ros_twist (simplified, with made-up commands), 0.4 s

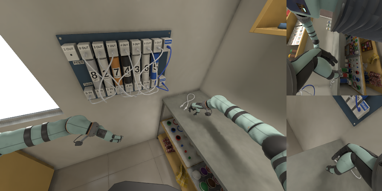R 590 -330 943, 1 -1 -100, 77 64 0, 13, tips 13 21 105, 13 58 105, 5 36 63. L 328 160 1016, 40 -39 -83, 40 89 -23, 25, tips 13 -20 105, 18 -58 105, 3 -58 105. Base. Head 4 38. Camera 92 6 1503, 77 5 -64, 7 -100 0

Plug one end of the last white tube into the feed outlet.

right_twist: {linear: {x: 0.003, y: -0.003, z: -0.003}, angular: {x: 0.00, y: 0.00, z: 0.00}}
right_gripper: {position: 0.013}
right_thumb: {thumb_x: 0.000, thumb_y: 0.000, thumb_z: 0.000}
right_index: {index_x: 0.000, index_y: 0.000, index_z: 0.000}
right_middle: {middle_x: 0.000, middle_y: 0.000, middle_z: 0.000}
left_twist: {linear: {x: 0.003, y: -0.004, z: 0.000}, angular: {x: 0.00, y: 0.00, z: 0.00}}
left_gripper: {position: 0.026}
left_thumb: {thumb_x: 0.000, thumb_y: 0.000, thumb_z: 0.000}
left_index: {index_x: 0.000, index_y: 0.000, index_z: 0.000}
left_middle: {middle_x: 0.000, middle_y: 0.000, middle_z: 0.000}
cmd_vel: {linear: {x: 0.167, y: -0.174}, angular: {z: 0.259}}
head: {pan: 0.00, tilt: 0.00}
